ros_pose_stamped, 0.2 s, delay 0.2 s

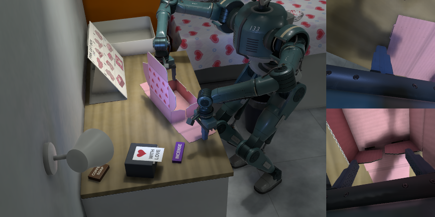R 488 -154 82, -1 0 -100, 100 -6 -1, 99. L 520 239 18, 0 -2 -100, -7 -100 2, 0. Base. Camera 1228 1227 1102, -37 -71 -60, -86 51 -7
right_pose: {position: {x: 0.4876, y: -0.1541, z: 0.0825}, orientation: {x: -0.729, y: -0.685, z: 0.005, w: 0.005}}
right_gripper: {position: 0.0989}
left_pose: {position: {x: 0.5200, y: 0.2392, z: 0.0184}, orientation: {x: 0.999, y: -0.035, z: -0.001, w: 0.009}}
left_gripper: {position: 0.0000}
base: {forward: 0.0000, left: 0.0000, turn_left: 0.000}

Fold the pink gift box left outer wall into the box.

right_pose: {position: {x: 0.4882, y: -0.1558, z: 0.0605}, orientation: {x: -0.732, y: -0.682, z: 0.010, w: 0.006}}
right_gripper: {position: 0.0995}
left_pose: {position: {x: 0.5198, y: 0.2293, z: 0.0076}, orientation: {x: 0.999, y: -0.035, z: -0.003, w: 0.011}}
base: {forward: -0.0001, left: 0.0000, turn_left: 0.000}
